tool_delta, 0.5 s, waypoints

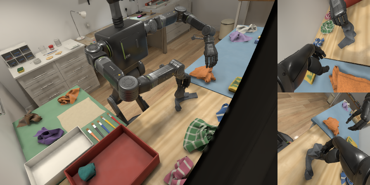R 160 694 828, -6 99 -9, 59 11 80, 0, tips 16 43 123, 21 57 126, 4 54 124, -13 51 122, -27 53 109. L 375 650 981, -1 100 -7, 12 7 99, 36, tips 15 -22 125, 21 -72 125, 4 -72 126, -13 -73 122, -28 -74 109. Base. Camera 1619, -11 64 76, 99 17 0

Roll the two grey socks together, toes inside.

R487461541503498487500t500512495i499489496m500498499r500501500l500500500 L501500500500500500501t500501500i500500500m500500500r500500500l500500500 B500500500
